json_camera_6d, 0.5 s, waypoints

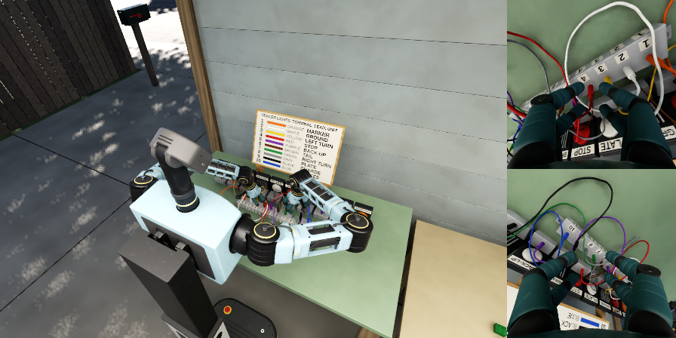R 191 172 1209, 4 60 80, -96 25 -14, 39, tips 19 -28 131, 19 27 131, -19 27 131, -19 -27 131. L 25 165 1405, 31 62 73, -46 -57 68, 19, tips 19 18 131, 19 -17 131, -19 -18 131, -19 20 131. Base. Camera 1154, -9 -75 -66
{"right": {"position": [0.191, 0.172, 1.209], "rotation": [0.281, 0.763, -0.583, -0.959, 0.246, -0.141], "gripper": 0.039, "thumb": [0.019, -0.028, 0.131], "index": [0.019, 0.027, 0.131], "middle": [-0.019, 0.027, 0.131], "ring": [-0.019, -0.027, 0.131]}, "left": {"position": [0.025, 0.165, 1.405], "rotation": [-0.833, 0.542, -0.109, -0.461, -0.572, 0.679], "gripper": 0.019, "thumb": [0.019, 0.018, 0.131], "index": [0.019, -0.017, 0.131], "middle": [-0.019, -0.018, 0.131], "ring": [-0.019, 0.020, 0.131]}, "base": [0.000, 0.000, 0.000]}

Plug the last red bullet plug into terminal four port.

{"right": {"position": [0.189, 0.170, 1.172], "rotation": [0.280, 0.762, -0.584, -0.959, 0.245, -0.141], "gripper": 0.040, "thumb": [0.019, -0.028, 0.131], "index": [0.019, 0.028, 0.131], "middle": [-0.019, 0.028, 0.131], "ring": [-0.019, -0.028, 0.131]}, "left": {"position": [-0.025, 0.100, 1.327], "rotation": [-0.907, 0.420, -0.026, -0.306, -0.616, 0.726], "gripper": 0.025, "thumb": [0.019, 0.021, 0.131], "index": [0.019, -0.020, 0.131], "middle": [-0.019, -0.021, 0.131], "ring": [-0.019, 0.021, 0.131]}, "base": [0.000, 0.000, 0.000]}
